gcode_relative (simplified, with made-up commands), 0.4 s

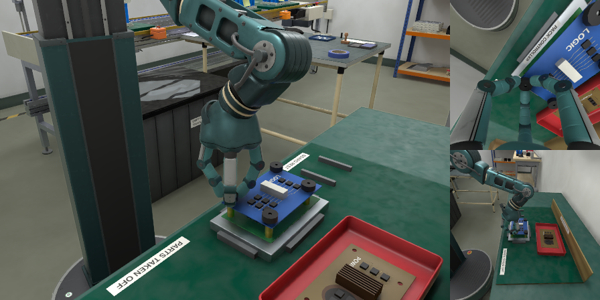R 500 48 84, 1 -1 -100, 90 43 0, 19, tips 0 -17 152, 16 9 151, -15 9 151. Base. Camera 928 -242 428, -75 49 -46, 55 84 0

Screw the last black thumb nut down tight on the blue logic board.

G91 G1 X-0.7 Y0.2 Z0.3 A0.2 B-0.2 C-47.8 S4.3
